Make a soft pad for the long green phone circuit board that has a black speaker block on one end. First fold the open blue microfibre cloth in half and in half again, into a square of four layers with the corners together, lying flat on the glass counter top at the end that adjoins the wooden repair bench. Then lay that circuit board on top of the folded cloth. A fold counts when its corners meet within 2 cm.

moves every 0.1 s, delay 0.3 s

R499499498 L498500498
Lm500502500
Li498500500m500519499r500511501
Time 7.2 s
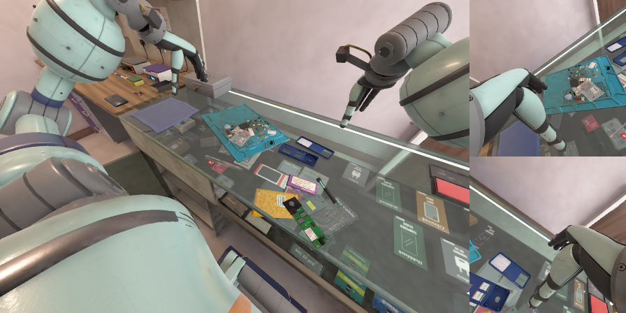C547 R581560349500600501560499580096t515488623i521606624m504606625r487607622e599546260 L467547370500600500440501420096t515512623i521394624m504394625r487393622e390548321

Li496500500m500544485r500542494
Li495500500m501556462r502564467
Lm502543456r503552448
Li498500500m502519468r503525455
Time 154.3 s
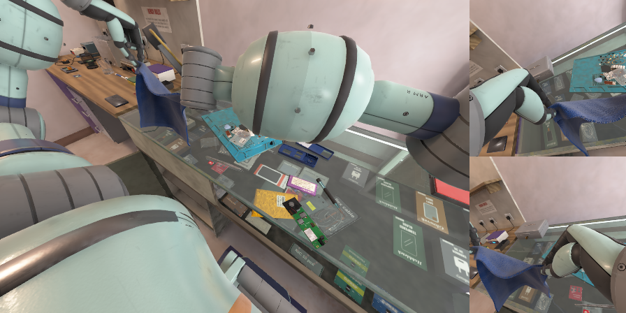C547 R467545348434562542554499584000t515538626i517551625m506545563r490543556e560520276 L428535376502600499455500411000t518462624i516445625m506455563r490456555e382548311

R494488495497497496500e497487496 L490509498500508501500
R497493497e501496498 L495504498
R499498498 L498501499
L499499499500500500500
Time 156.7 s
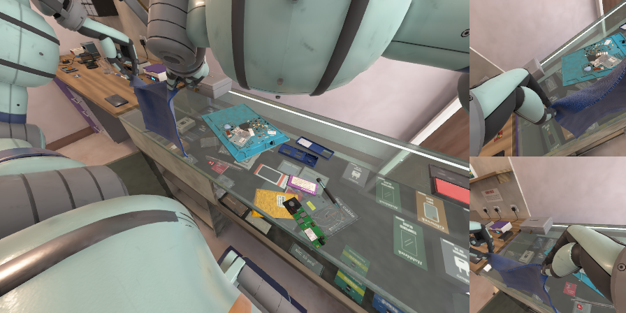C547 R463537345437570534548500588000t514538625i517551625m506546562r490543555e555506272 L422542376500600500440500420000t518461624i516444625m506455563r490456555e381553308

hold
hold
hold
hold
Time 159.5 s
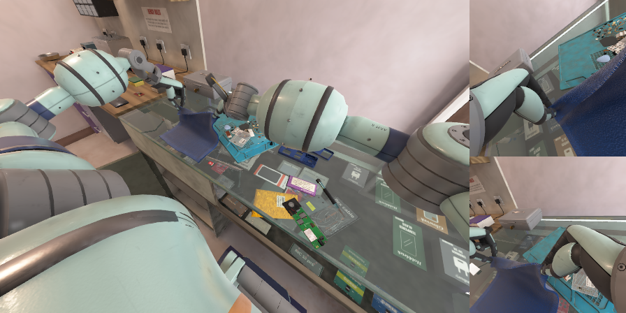C547 R484575373437570535548500588000t514538625i517551625m506546562r490543555e563539278 L442585405500600500439500421000t518461624i516444625m506455563r490456555e384547314

hold
hold
hold
R493501490e500511500 L494500491
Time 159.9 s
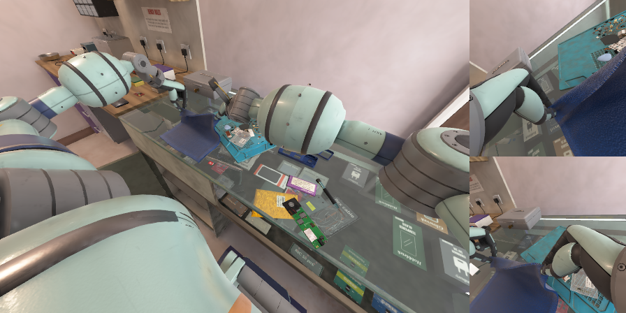C547 R484576373437570535548499588000t514538625i517551625m506546562r490543555e563540278 L442585405500600500439500421000t518461624i516444625m506455563r490456555e384546314

R487503481e502517499 L487500482
R484506477 L483501477e493507489
R483508476499500500500 L483502476
R483512476 L484504477
R484515478 L486505480
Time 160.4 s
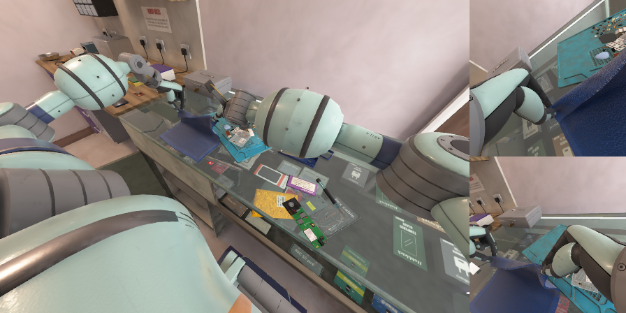C547 R481576368437570535548500588000t514538625i517551625m506546562r490543555e563543277 L439585400500600500439500421000t518461624i516444625m506455563r490456555e381551309

R486516480e499521498 L487506481
R487516481e499526497 L488507483
R488516483e498524497 L489507484
R490515486e498524496 L491507486
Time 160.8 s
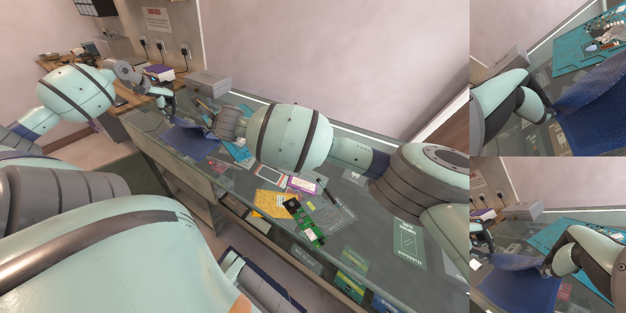C547 R474582359437570534548500588000t514538625i517551625m506546562r490543555e562549277 L432587392500600500439500421000t518461624i516444625m506455563r490456555e377557300

R491514488e498525495 L492507488
R493512489e500520495 L493506490
R496507493 L496503493
hold
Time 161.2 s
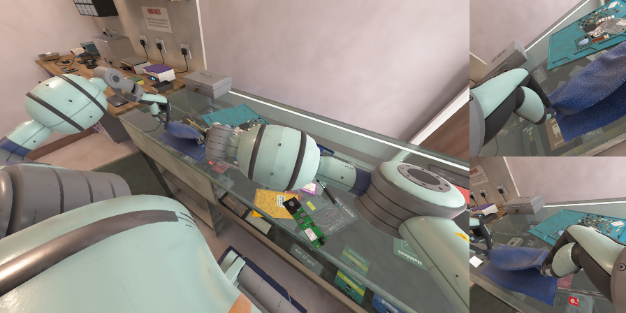C547 R470589353437570534548500588000t514538625i517551625m506546562r490543555e560559276 L428591386500600500439500421000t518461624i516444625m506455563r490456555e375561293

hold
hold
hold
R498502495 L495500496500499499500
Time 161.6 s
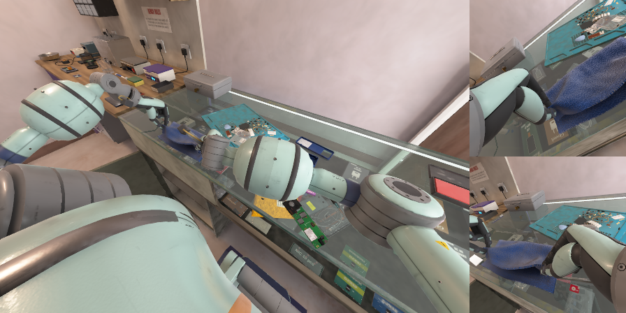C547 R468591351437570534548500588000t514538625i517551625m506546562r490543555e560561276 L427592383500600500439500421000t518461624i516444625m506455563r490456555e375562292

R497505492 L491501493
R496507492501500500500 L491504493
R497507494e501513496 L494507495e502501505
R498507496e501516495 L497508498
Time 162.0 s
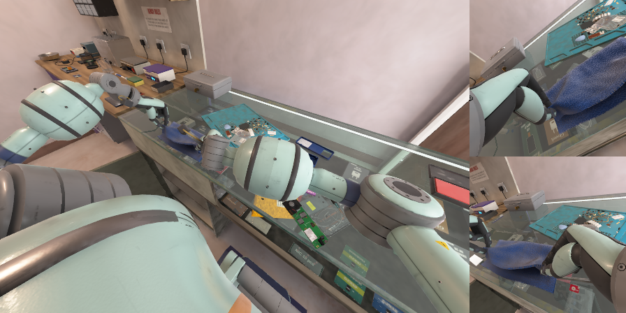C547 R468592350437570534548501588000t514538625i517551625m506546562r490543555e560562275 L425593383500600500440500420000t518461624i516445625m506455563r490456555e374563290

R499508498e501515495 L499508500
R499507499e501510496 L501508501
R499506499 L501507501
L501504501
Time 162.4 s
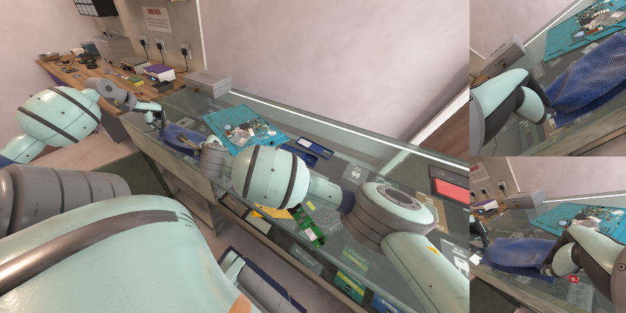C547 R467595348437569535548500588000t514538625i517551625m506546562r490543555e559568274 L424595382500600500440500420000t518461624i516444625m506455563r490456555e374565288

R500501499
hold
hold
hold
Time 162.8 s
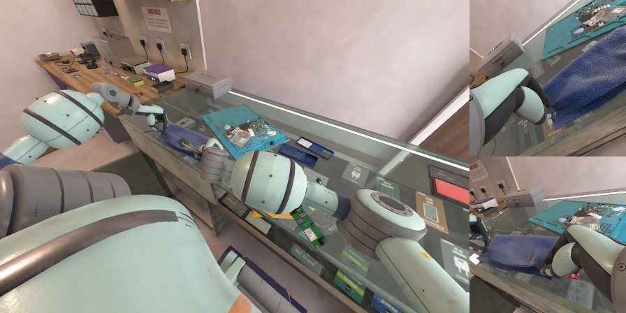C547 R467598348437569535548500588000t514538625i517551625m506546562r490543555e559570273 L424599382500600500440500420000t518461624i516445625m506455563r490456555e375564289

L498498499
R500500498499500499500 L497498500
R499500497t502514495i502489496m500499503r500499502 L497499501t498492497i501508497m500500502r500501502
R497499496t501509497i501494498m500499506r500497506 Lt497498499i500502499m500501504r500501505
R497499496t501501499i500503500m500498509r500499507 L499500500t497507500i499494500m500503508r500503508
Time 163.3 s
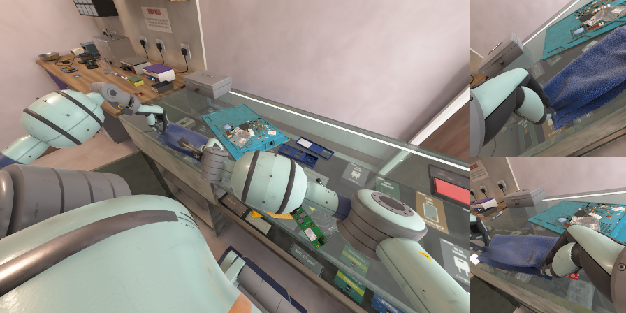C547 R467598348437570534548500588000t514538625i517551625m506546562r490543555e559569273 L424598383500600500440500420000t518461624i516445625m506455563r490456555e375564289

R499499496t501505499i499500500m500500506r500498508 L499500501t497504501i499496501m500501509r500501506
R499499496t501503499i499504500m500500506 Lt498507501i499493501r500501505
R499499497t501507498i499502499m500500504 L501499500t499503500i499497500r500501503
R498499497t501503498i499505498 Lt500505500i500495500m500500502
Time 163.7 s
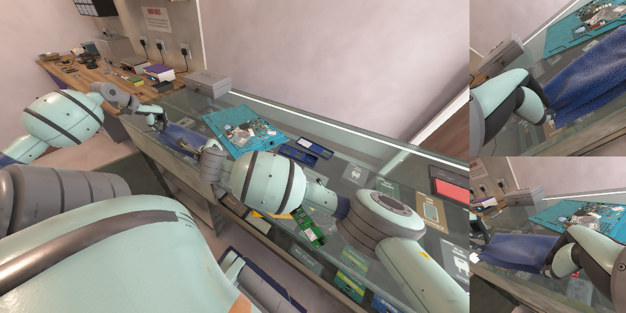C547 R467598347437570534548500588000t514536626i517552626m506544571r490541563e559570273 L423598383500600500440500420001t515466624i516441625m507457570r490459563e375564289

R498498498t502500498i499511498r500500501 L500499500t500507500i500493500
Rt502494498i498520498 Lt501509500i500490500r500500501
Rt501488499i498521498 Lt500507500
Rt499487501i499510501
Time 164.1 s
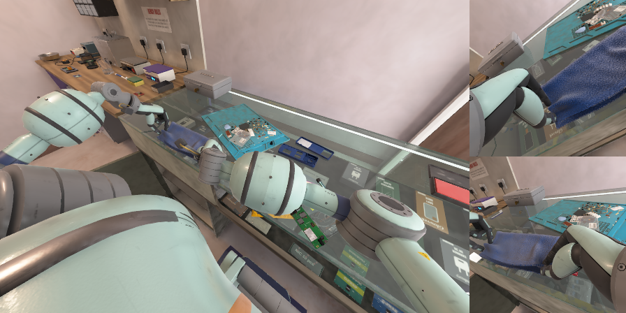C547 R466597346437570534548500588000t515538624i516556625m506544575r490540566e558570273 L424598384500600500440500420010t515471624i515435625m507457574r490460566e375564290

Ri500500501
Ri500495502
Rt500499500
Ri500497500
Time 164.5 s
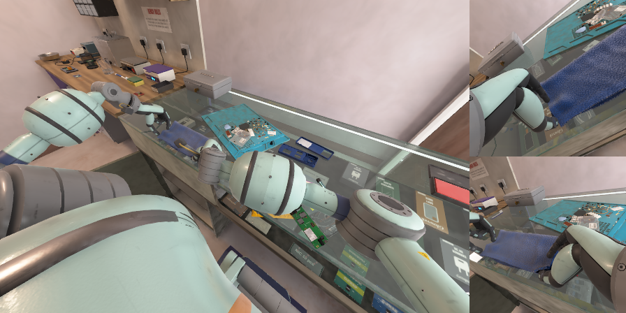C547 R466597346437570534548500588018t515525624i515574625m506544574r490540566e558570273 L424598384500600500440500420020t515478624i515428625m507457574r490460566e375564290

Rt500499500i500500499 Lt500502500i500499500
R500496497t500496500i500503500 L499497499t500504500i500497500
R500492496t500498500i500502500 L499492499t500502500i500499500
R504485495t500496500i500504500 L498484500t500504500i499496500
R509480494t500496500i500503500 L497477501500501500500t500501500i499499500
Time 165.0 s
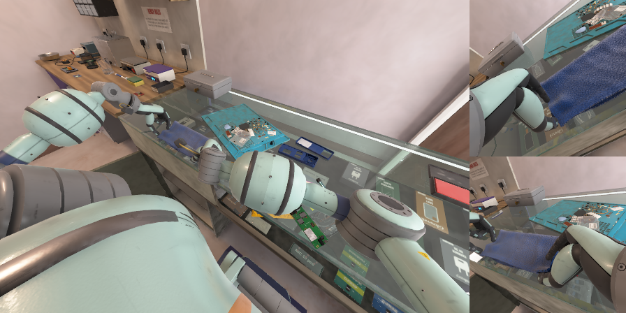C547 R466597346437570534548500588018t515524624i515570625m506544574r490540566e559569273 L424598384500600500440500420021t515479624i515428625m507457574r490460566e375564290

R517476493499499499500i500503500e521486500 L496476504501505501500t500505500i500495500e505490520
R524476494499499497500t500498500e526482499 L496478506502509502500t500507500i500493500e505490522
R530477495498500496500e530477498 L496482507503512503500t500508500i500492500e505488522
R531480496498500495500e531469498 L496487507503514503500t500506500
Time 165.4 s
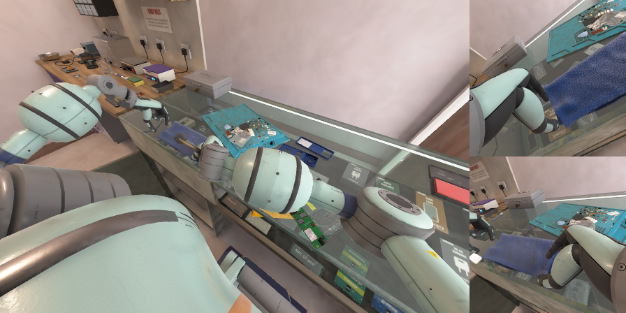C547 R469590344437570534548500588024t515519624i515574625m506544575r490540566e563566274 L423591385500600500439500421026t515482624i515424625m507457574r490460566e375562292

R526483497498500496500e526472497 L496489508504514503500
R518488497498500497500 L495490508504514503500
R509494498 L495489507504514503500
L496490507503513503500
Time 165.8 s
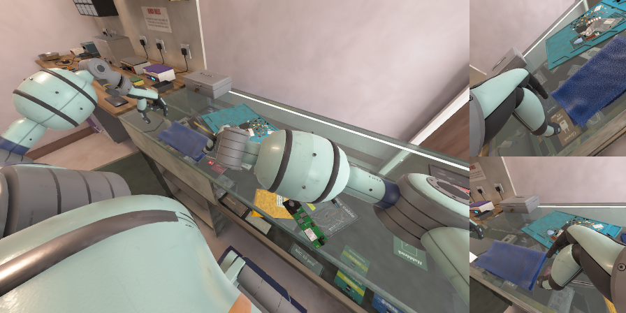C547 R483581342442575532548499588026t515518624i515575625m506544575r490540566e574553273 L421584388496600505425501434038t515490624i515417625m507457574r490460566e376559297

L497492506503511502500
L497494503502508501500
L498496501501504501500
hold
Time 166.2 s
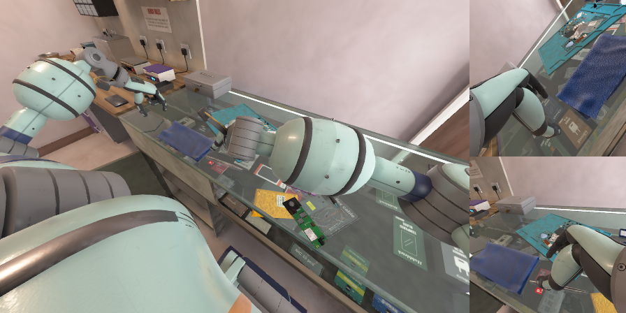C547 R486579342443576531548500588026t515518624i515575625m506544575r490540566e576552273 L419580392493599511413500450039t515490624i515416625m507457574r490460566e378556302

hold
hold
L503500496502504500500t500503500i500497500
L507501493503508499500t500506500i500494500
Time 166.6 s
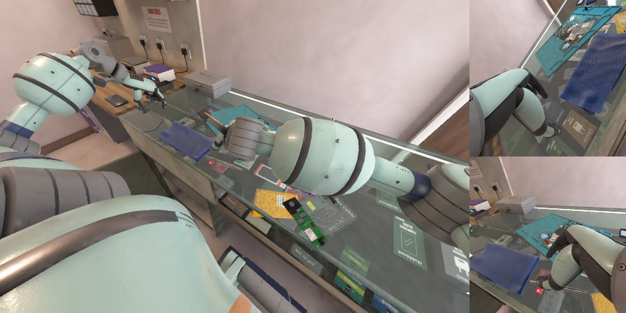C547 R486579342443576531548500588026t515518624i515575625m506544575r490540566e576552273 L419579393493599513411500455039t515490624i515416625m507457574r490460566e378555303

L511502490504512499500t500509500i500491500
L513503488506515499500t500511500i500489500
L515504487506516499500t500509500i500491500e503503504
L515504487506517499500
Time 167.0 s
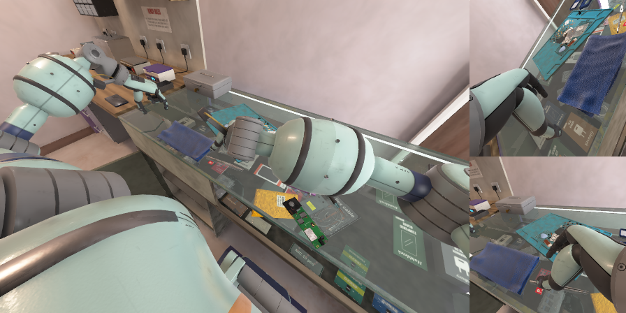C547 R486579342443576531548500588026t515518624i515575625m506544575r490540566e576552273 L422580391495598518406502465047t515496625i515411625m507457574r490460566e378556301

L515503487506517499500
L515504487506517499500
L515504487507517499500
L515504487507517499500
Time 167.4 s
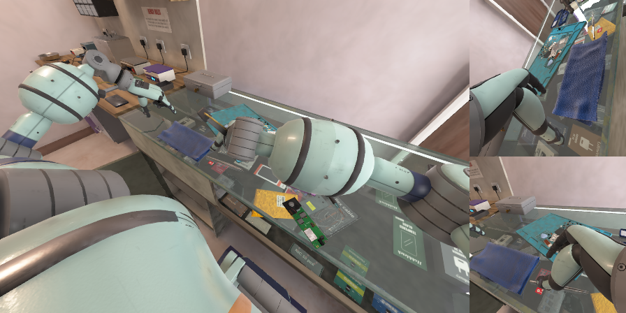C547 R486579342443576531548500588026t515518624i515575625m506544575r490540566e576552273 L429582387502596528401505490060t514505625i514402625m507457574r490460566e378560299

L514503487506517499500
L514503487506517499500
L514504488506517499500e504498510
L515504488506517499500e505498512
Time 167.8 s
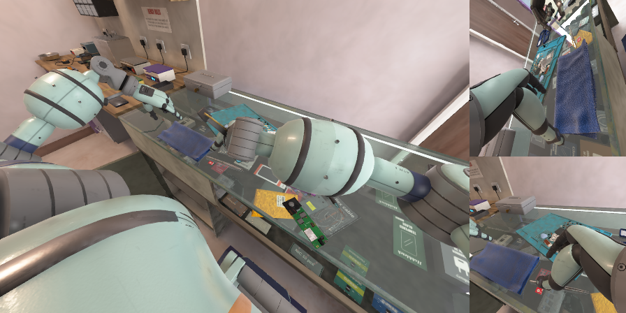C547 R486579342443576531548500588026t515518624i515575625m506544575r490540566e576552273 L436584382511593536401505516060t514505625i514402625m507457574r490460566e377561298

L515503488506517499500
L514503487506517499500
L514504487506517499500
L514507488506515499500
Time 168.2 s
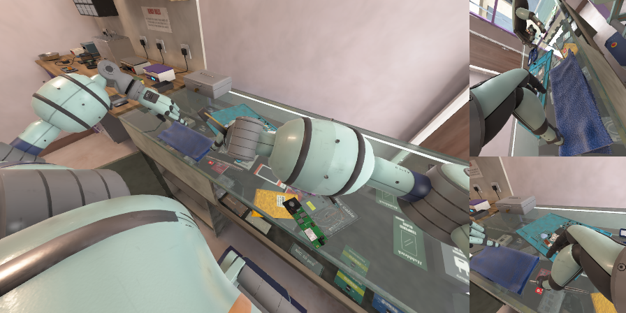C547 R486579342443576531548500588026t515518624i515575625m506544575r490540566e576552273 L443585377521589540409503541060t514505625i514402625m507457574r490460566e378563299

L512515490503510499500
L509522491501505500500e503499507
L505521494
L501516497
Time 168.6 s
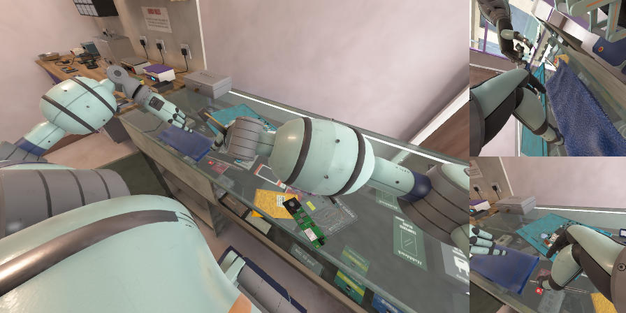C547 R486579342443576531548500588026t515518624i515575625m506544575r490540566e576552273 L449589373531586542420500559060t514505625i514402625m507457574r490460566e378563299

L500508498500500499500
hold
hold
hold
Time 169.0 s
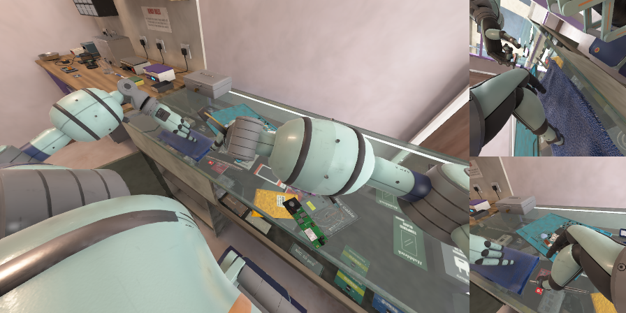C547 R486579342443576531548500588026t515518624i515575625m506544575r490540566e576552273 L451597372531585541420500561060t514505625i514402625m507457574r490460566e378565298

hold
L499500498t501502500i501498500
L499502499
L499503499
L499503499
L500504498
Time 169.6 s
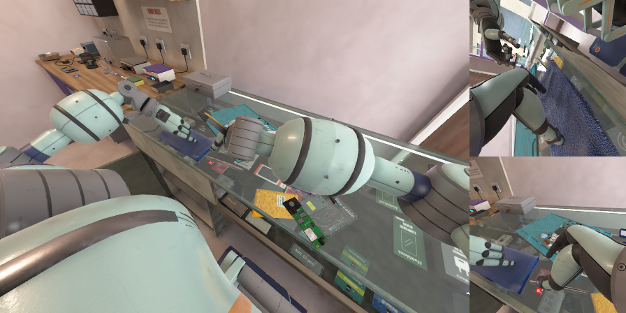C547 R486579342443576531548500588026t515518624i515575625m506544575r490540566e576552273 L451597372532585542420500560063t515506625i515400625m507457574r490460566e378565298

L500504498
L499504498
L499504498
L500504498
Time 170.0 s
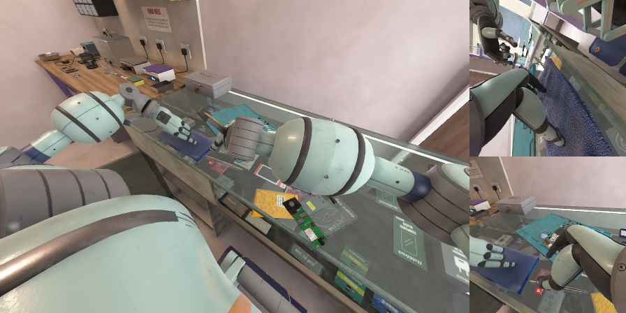C547 R486579342443576531548500588026t515518624i515575625m506544575r490540566e576552273 L451599372532585542420500560064t515507624i515400625m507457574r490460566e378565297

L499498499
hold
hold
hold
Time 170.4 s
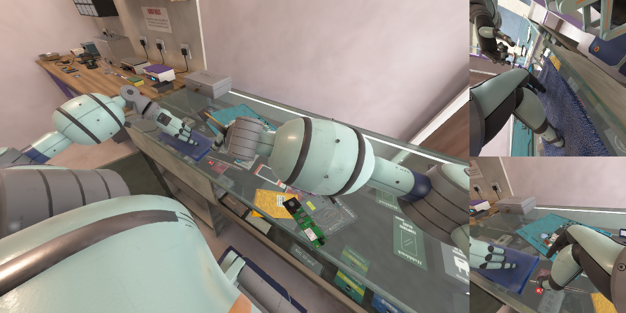C547 R486579342443576531548500588026t515518624i515575625m506544575r490540566e576552273 L451600372532585542420500560064t514507624i515399625m507457574r490460566e378565297

Li500501500
hold
L500500498
L500501498
L497501501
L490500508500498500500i500499500
